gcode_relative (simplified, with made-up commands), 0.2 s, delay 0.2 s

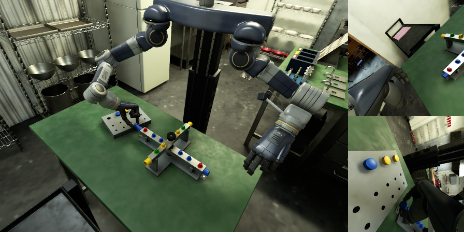R 360 -152 905, 9 50 -86, -99 17 0, 9, tips 17 29 124, 16 61 126, 6 45 63, -10 43 56, -22 42 51. L 442 377 1059, 0 -1 -100, -94 35 -1, 37, tips 15 -21 125, 23 -72 125, 6 -73 125, -10 -40 66, -21 -39 60. Base. Camera 881 301 1527, -69 -33 -64, -48 88 6

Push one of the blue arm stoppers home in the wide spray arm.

T1 G91 G1 X0.7 Y3.3 Z-5.6 A6.5 B-1.0 C0.0 S0.0
T2 G91 G1 X-0.2 Y-0.4 Z0.2
